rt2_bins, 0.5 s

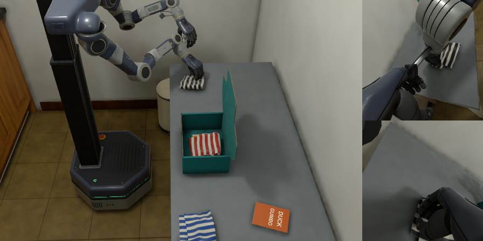R 539 88 815, 4 -2 -100, 90 -44 4, 9, tips 16 39 122, 21 61 124, 4 64 124, -13 62 121, -28 63 109. L 487 244 923, 2 -3 -100, -63 78 -3, 42, tips 15 -18 124, 21 -75 125, 4 -75 125, -13 -76 122, -28 -78 109. Base. Camera 399 -1558 2044, 3 72 -69, 100 -4 0

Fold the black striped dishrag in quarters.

0 128 128 128 128 128 128 255 128 132 127 128 125 127 128 125 128 128 125 128 128 124 128 128 128 128 128 128 128 145 128 128 128 128 128 128 128 128 128 128 128 128 128 128 128 128 128 128
